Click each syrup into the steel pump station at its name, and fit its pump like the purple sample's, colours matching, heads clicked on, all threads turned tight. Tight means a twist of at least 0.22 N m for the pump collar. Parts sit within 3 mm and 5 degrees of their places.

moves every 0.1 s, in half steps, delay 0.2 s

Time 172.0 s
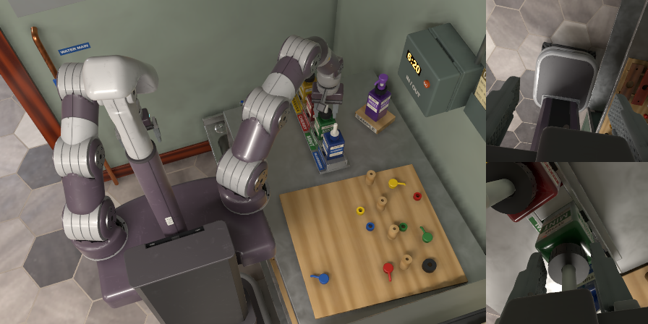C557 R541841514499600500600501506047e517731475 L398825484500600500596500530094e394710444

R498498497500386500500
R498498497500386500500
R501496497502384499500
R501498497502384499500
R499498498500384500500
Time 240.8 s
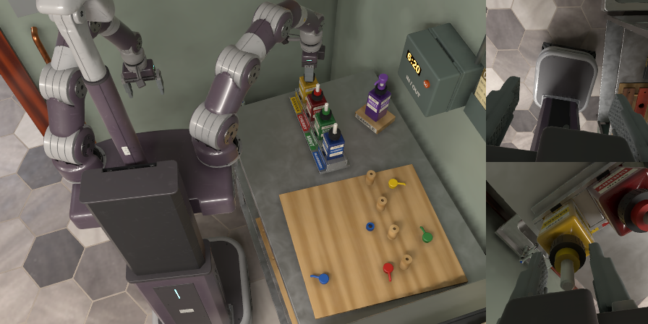C557 R531837555500600500483500401045e502735510 L396825535500600500600500509094e384710496

R498474497
R500452488
R504430479
R511428459
R516442433
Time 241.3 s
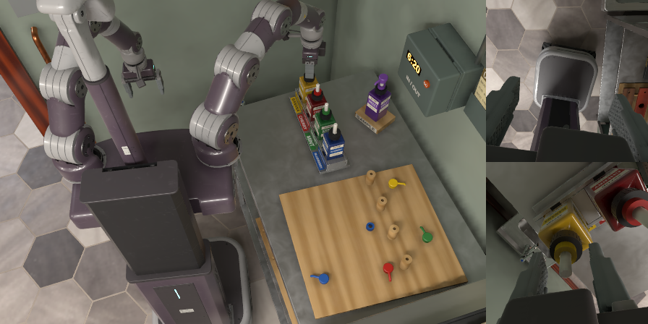C557 R532829554500600500483500401045e501729507 L396825535500600500600500509094e384710496

R523468410
R529488395
R530500389
R531504387
R530504385
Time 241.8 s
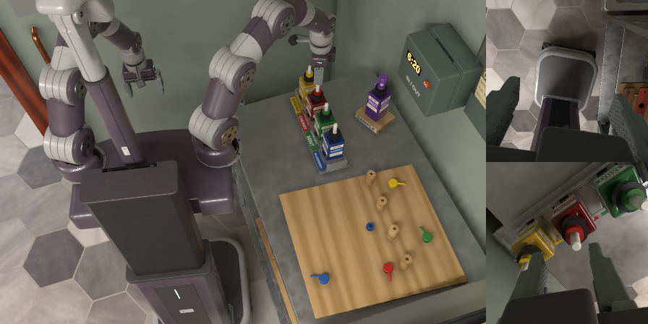C557 R539821532500600501483500401045e503717494 L396825535500600500600500509094e384711496

R530502385
R531504382
R530504385
R532506384
R531508387
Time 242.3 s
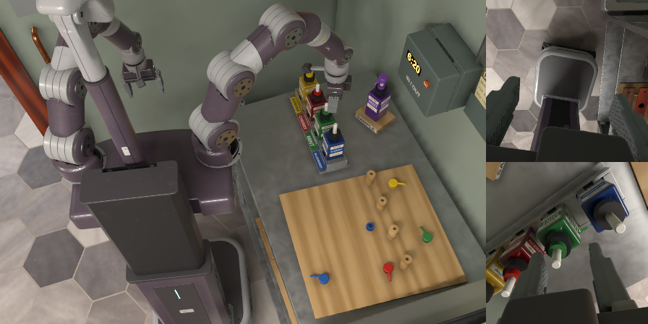C557 R548822503499600501483501401045e508713479 L396825535500600500600499509094e383711496

R528520391
R526536394
R526552401
R527562403
R525566404
